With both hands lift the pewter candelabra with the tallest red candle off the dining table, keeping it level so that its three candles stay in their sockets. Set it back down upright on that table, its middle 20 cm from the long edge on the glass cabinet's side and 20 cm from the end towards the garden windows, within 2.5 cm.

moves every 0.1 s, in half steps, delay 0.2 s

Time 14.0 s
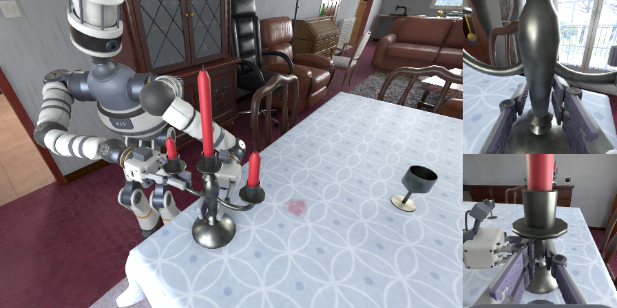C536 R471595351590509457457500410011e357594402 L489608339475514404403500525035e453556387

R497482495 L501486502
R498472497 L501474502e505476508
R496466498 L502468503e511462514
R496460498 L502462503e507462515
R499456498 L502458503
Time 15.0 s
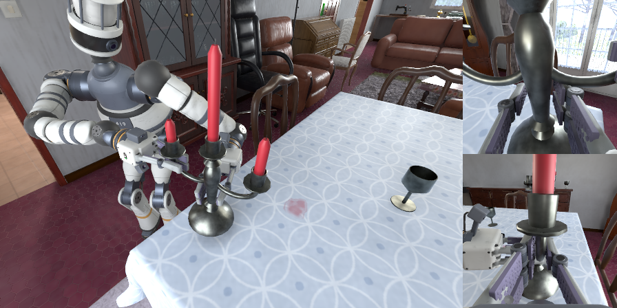C536 R470580350589509456456500410013e356584400 L489594340475515404403500525038e451545391

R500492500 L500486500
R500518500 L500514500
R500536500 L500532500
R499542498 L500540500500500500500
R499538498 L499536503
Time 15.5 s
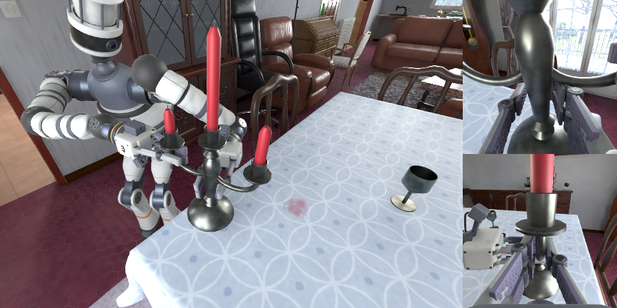C536 R471577351590509456456501410012e356580400 L489591340475514404403500525037e449542392

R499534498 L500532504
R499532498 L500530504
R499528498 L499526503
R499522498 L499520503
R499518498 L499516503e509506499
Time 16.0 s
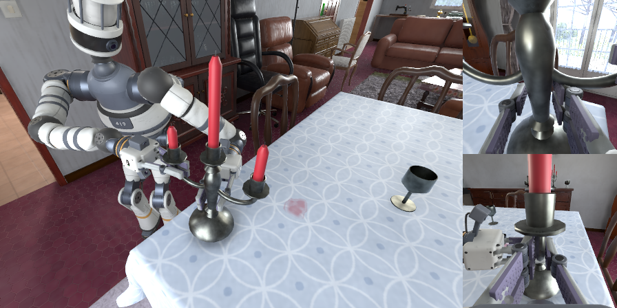C536 R471587351590508457456501410011e356588401 L489601339475513404403499525036e452548390

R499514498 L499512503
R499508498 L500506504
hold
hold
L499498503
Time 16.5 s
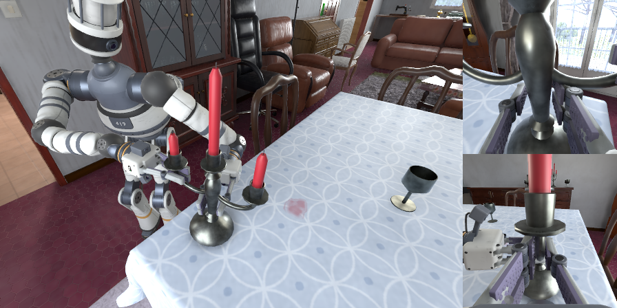C536 R471590351590508457456501410011e356591401 L489604339475513404403499525036e454551389

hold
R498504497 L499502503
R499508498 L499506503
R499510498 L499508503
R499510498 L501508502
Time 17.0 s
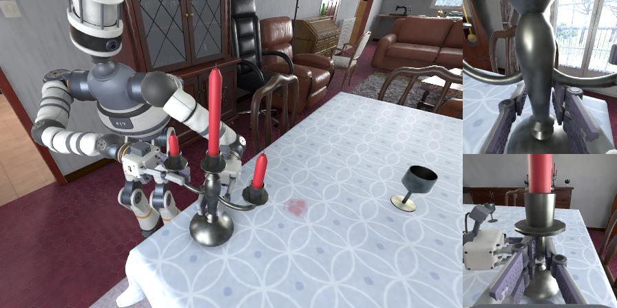C536 R471591351590508457456501410011e356591401 L489605339475514404403499525036e454551389

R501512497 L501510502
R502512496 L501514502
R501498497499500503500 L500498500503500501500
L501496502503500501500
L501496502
